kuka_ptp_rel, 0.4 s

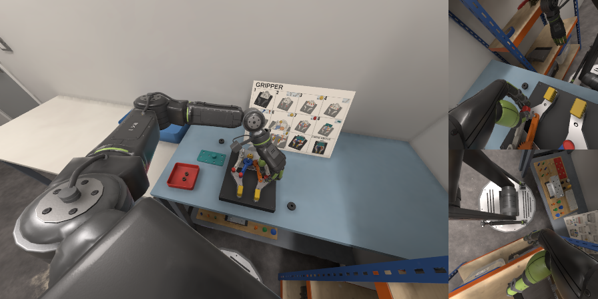R joints -63 8 -1 140 1 -80 -43, 1 -251 756, -43 -49 -76, 48 59 -65, 96, tips 15 -12 123, 21 106 124, 4 106 125, -13 107 122, -28 104 102. L joints 78 42 -88 103 105 -58 -47, 410 70 944, 1 0 -100, 16 99 0, 7, tips 14 -36 125, 25 -56 126, 6 -58 125, -10 -43 56, -22 -42 51. Torso joints 458. Base. Head 33 49. Camera 85 44 1424, 55 36 -76, 55 -84 0

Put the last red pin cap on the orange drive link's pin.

L: PTP_REL {A1 -1.09, A2 1.36, A3 0.45, A4 -0.86, A5 1.45, A6 -1.36, A7 -3.95}
L: GRIP(0.0)
L: SET_thumb({thumb_x 0.6, thumb_y 4.1, thumb_z 2.3})
L: SET_index({index_x -0.1, index_y -1.6, index_z 0.1})
L: SET_middle({middle_x 0.4, middle_y -1.0, middle_z 0.1})
